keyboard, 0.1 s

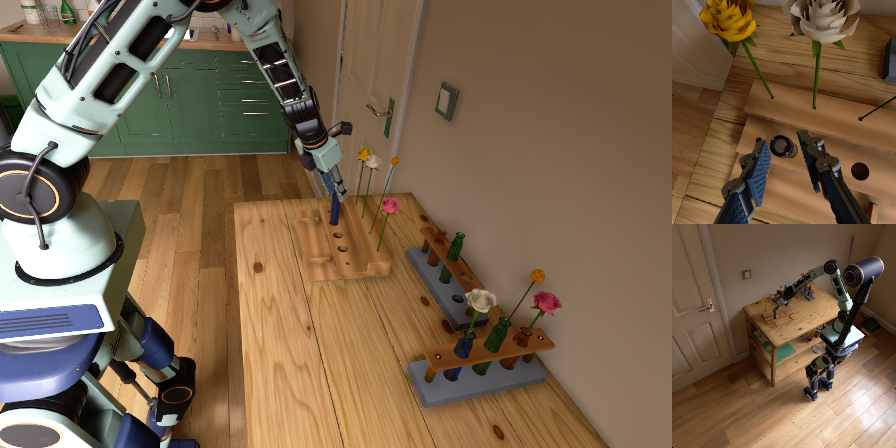R 45 508 861, 34 89 30, 67 0 -74, 36. Base. Camera 1491, 5 58 81, 100 -9 0

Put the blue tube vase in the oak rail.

> d1 f2 w1
